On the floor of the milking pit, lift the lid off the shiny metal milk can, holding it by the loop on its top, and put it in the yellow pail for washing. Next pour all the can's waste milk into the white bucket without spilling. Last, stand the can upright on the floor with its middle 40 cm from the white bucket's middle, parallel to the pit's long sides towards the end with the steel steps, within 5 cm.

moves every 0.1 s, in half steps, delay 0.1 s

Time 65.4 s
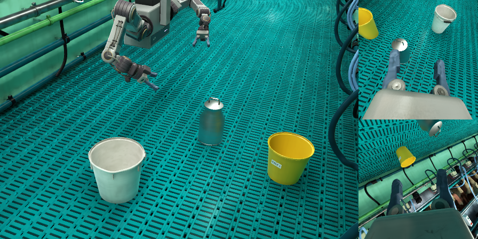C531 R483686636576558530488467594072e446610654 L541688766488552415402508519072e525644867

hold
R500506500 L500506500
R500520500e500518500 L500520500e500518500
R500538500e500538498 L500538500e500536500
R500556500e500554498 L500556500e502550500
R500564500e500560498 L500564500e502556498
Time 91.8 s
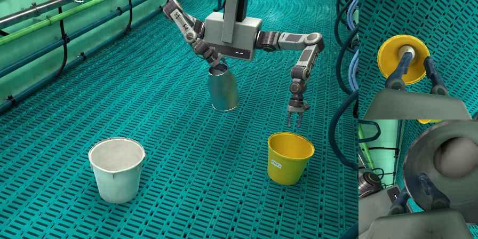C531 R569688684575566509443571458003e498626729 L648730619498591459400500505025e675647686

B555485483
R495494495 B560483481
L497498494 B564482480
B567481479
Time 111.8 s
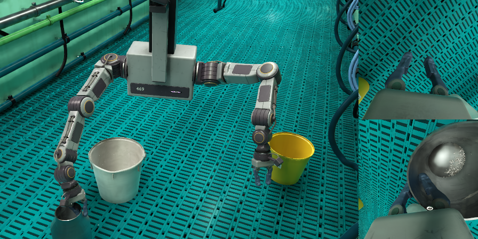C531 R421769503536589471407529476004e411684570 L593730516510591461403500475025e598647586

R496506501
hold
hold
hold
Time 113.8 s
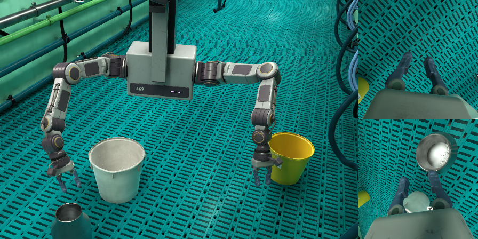C531 R411739510535589470407529476040e400650574 L593730516510591461403500475025e598647586

hold
hold
hold
hold
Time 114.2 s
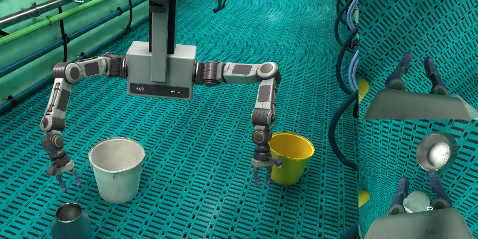C531 R411739510536589470407529476040e400650574 L593730516510591461403500475025e598647586

hold
hold
hold
hold
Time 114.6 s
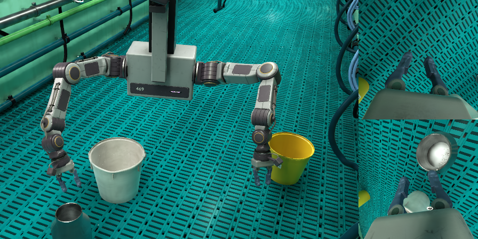C531 R411739510536589470407529476040e400650574 L593730516510591461403500475025e598647586

hold
hold
hold
hold
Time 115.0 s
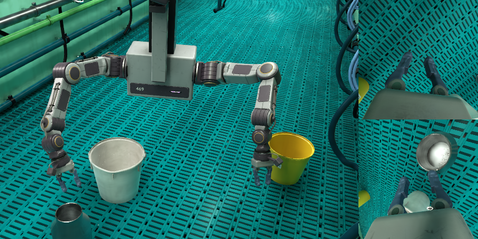C531 R411739510536589470407529476040e400650574 L593730516510591461403500475025e598647586

hold
hold
hold
hold
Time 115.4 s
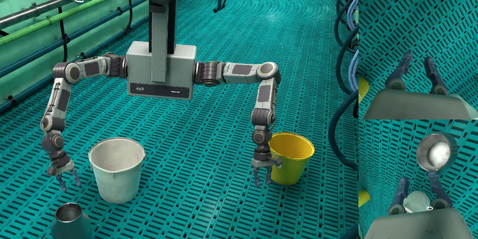C531 R411739510536589470407529476040e400650574 L593730516510591461403500475025e598647586

done
